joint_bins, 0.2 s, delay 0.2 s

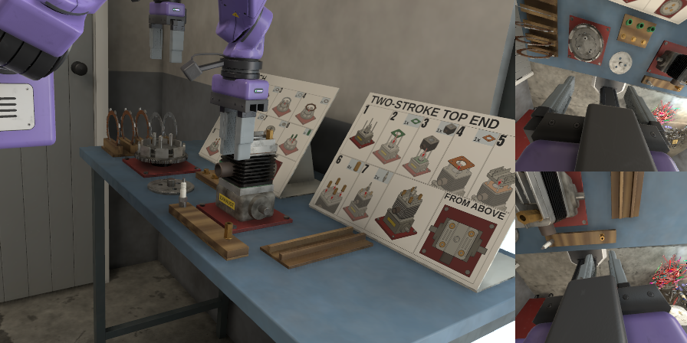R joints 154 46 25 127 -41 -72 67, 400 -232 180, 0 0 -100, 6 -100 0, 28. L joints 155 28 30 100 -12 -87 58, 487 203 304, 0 0 -100, 0 -100 0, 94. Torso joints 782. Base. Camera -61 -867 371, 61 75 -28, 79 -61 8

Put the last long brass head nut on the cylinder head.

110 128 129 125 109 139 102 77 128 128 128 128 128 128 128 255 128 128 128 128
